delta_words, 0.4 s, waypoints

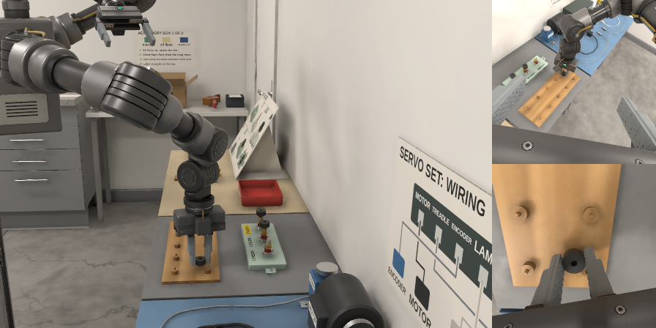R -103 555 1108, 0 100 0, 94 0 33, 25. L -301 79 1402, 43 58 -69, -85 0 -53, 110. Camera 1389, 0 28 96, 100 -1 0

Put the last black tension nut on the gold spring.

R right 33 up 60 away 11 tipaway 0 close 4 L right 0
